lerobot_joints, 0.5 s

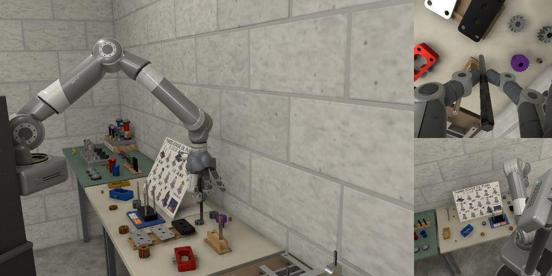R joints 32 47 -32 95 17 56 -88, 399 -480 157, 0 0 -100, 100 -7 0, 4, tips 0 -15 175, 30 109 170, 0 13 177, -30 109 170. Torso joints 867. Base. Camera -706 -1123 645, 86 47 -21, 48 -88 -3
{"j1.pos": 31.6, "j2.pos": 46.9, "j3.pos": -32.1, "j4.pos": 94.7, "j5.pos": 16.9, "j6.pos": 55.6, "j7.pos": -88.2, "grip.pos": 3, "thumb_x.pos": 0.0, "thumb_y.pos": -14.9, "thumb_z.pos": 174.9, "index_x.pos": 30.3, "index_y.pos": 108.6, "index_z.pos": 169.9, "middle_x.pos": 0.0, "middle_y.pos": 12.7, "middle_z.pos": 177.4, "ring_x.pos": -30.3, "ring_y.pos": 108.6, "ring_z.pos": 169.9, "t1.pos": 867.4, "forward.pos": 0.0, "left.pos": 0.0, "turn_left.pos": 0.0}

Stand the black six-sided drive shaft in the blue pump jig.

{"j1.pos": 29.3, "j2.pos": 43.5, "j3.pos": -33.4, "j4.pos": 96.7, "j5.pos": 14.9, "j6.pos": 57.3, "j7.pos": -86.6, "grip.pos": 0, "thumb_x.pos": 0.0, "thumb_y.pos": 5.6, "thumb_z.pos": 165.2, "index_x.pos": 30.3, "index_y.pos": 109.4, "index_z.pos": 169.2, "middle_x.pos": 0.0, "middle_y.pos": -19.0, "middle_z.pos": 159.3, "ring_x.pos": -30.3, "ring_y.pos": 109.4, "ring_z.pos": 169.2, "t1.pos": 867.5, "forward.pos": 0.0, "left.pos": 0.0, "turn_left.pos": 0.0}
